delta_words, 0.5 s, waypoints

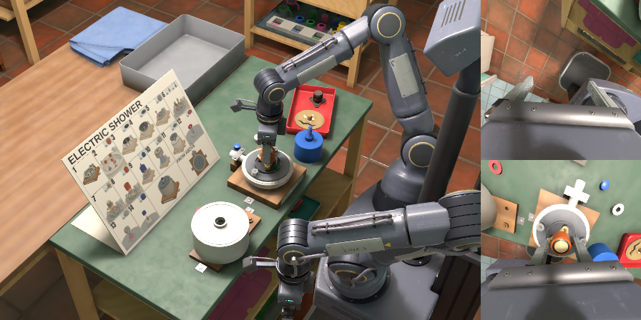R 72 1162 1195, 0 100 0, 14 0 99, 49. L 104 1165 720, 0 100 0, 14 0 99, 110. Base. Camera 1277, 0 71 71, 100 0 0

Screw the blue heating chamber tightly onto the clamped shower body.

R right 7 up 62 away 7 ccw 12 open 40 L right 0 B500500500
